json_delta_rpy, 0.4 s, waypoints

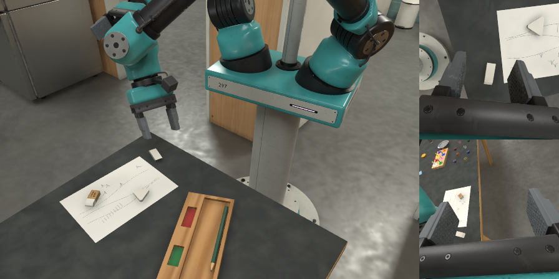R 490 -301 247, 94 -13 -32, -17 -98 -11, 94. L 582 -93 95, 24 44 -87, 86 -51 -1, 58. Camera 1061 321 549, -68 -40 -61, -51 86 0

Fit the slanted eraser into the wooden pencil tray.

{"right": {"position": {"x": 0.1, "y": -0.1, "z": -0.1}}, "left": {"position": {"x": 1.8, "y": -21.8, "z": -55.5}, "rotation": {"roll": 0.0, "pitch": 0.0, "yaw": 0.5}, "grip": 0.34}}
